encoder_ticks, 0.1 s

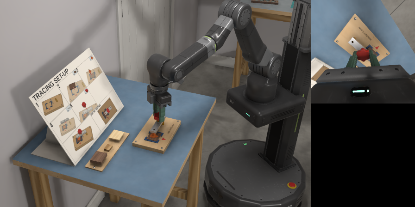R joints -16 49 53 0 78 -164, 690 116 89, 0 0 -100, -1 100 0, 35. Torso joints 357. Base. Camera 1332 1294 1030, -39 -74 -55, -88 47 0
1862,2606,2649,2047,2934,181,35,357,0,0,2048

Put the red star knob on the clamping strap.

1863,2608,2649,2045,2930,181,25,357,0,0,2048
